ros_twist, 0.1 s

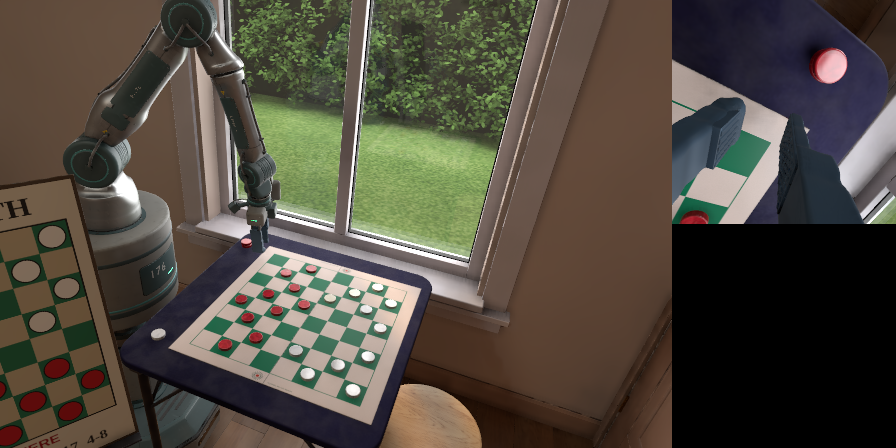R 378 191 760, -4 18 -98, -17 97 19, 33. Base. Camera 856 -852 1484, -21 84 -50, 96 28 7

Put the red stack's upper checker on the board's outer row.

twist: {linear: {x: -0.145, y: 0.072, z: -0.001}, angular: {x: 0.10, y: -0.01, z: 0.65}}
gripper: {position: 0.033}
cmd_vel: {linear: {x: 0.000, y: 0.000}, angular: {z: 0.00}}
